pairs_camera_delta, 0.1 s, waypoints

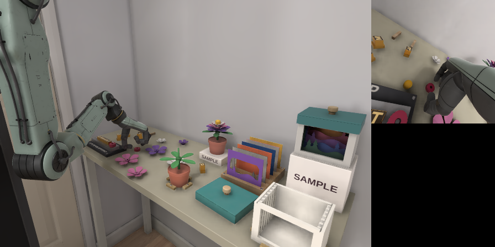R -220 110 995, 2 96 30, 85 -17 50, 22, tips 22 27 129, 23 85 130, 8 53 90, -13 48 80. Base. Camera 419, -1 -95 -30

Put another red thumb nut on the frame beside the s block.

position x=+0 y=+13 z=+6 rotation rx=+0.2 ry=+0.0 rz=+0.0 grip=-7 thumb thumb_x=+0 thumb_y=+5 thumb_z=+0 index index_x=+0 index_y=-5 index_z=+0 middle middle_x=+0 middle_y=+0 middle_z=+0 ring ring_x=+0 ring_y=+0 ring_z=-1 | base forward=+0 left=+0 turn_left=+0.0
